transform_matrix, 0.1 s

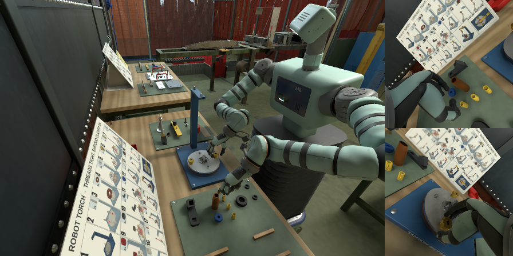R 457 4 59, 0 0 -100, 99 -13 0, 32, tips 13 17 104, 20 61 105, 6 62 105. L 513 227 86, 0 0 -100, -98 -19 0, 12, tips 14 -22 90, 14 -56 91, 5 -37 62. Base. Camera 781 569 624, -28 -79 -55, -95 32 1
right matrix: 0.131 0.991 -0.001 0.457 0.991 -0.131 0.002 0.004 0.002 -0.001 -1.000 0.059; gripper: 0.032; thumb: 0.013 0.017 0.104; index: 0.020 0.061 0.105; middle: 0.006 0.062 0.105
left matrix: 0.187 -0.982 0.000 0.513 -0.982 -0.187 -0.003 0.227 0.003 0.001 -1.000 0.086; gripper: 0.012; thumb: 0.014 -0.022 0.090; index: 0.014 -0.056 0.091; middle: 0.005 -0.037 0.062
base: 0.000 0.000 0.000

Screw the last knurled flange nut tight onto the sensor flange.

right matrix: 0.053 0.999 -0.010 0.456 0.999 -0.053 -0.002 0.003 -0.003 -0.010 -1.000 0.052; middle: 0.005 0.061 0.105
left matrix: 0.187 -0.982 -0.001 0.513 -0.982 -0.187 -0.003 0.227 0.002 0.001 -1.000 0.085; middle: 0.005 -0.036 0.062
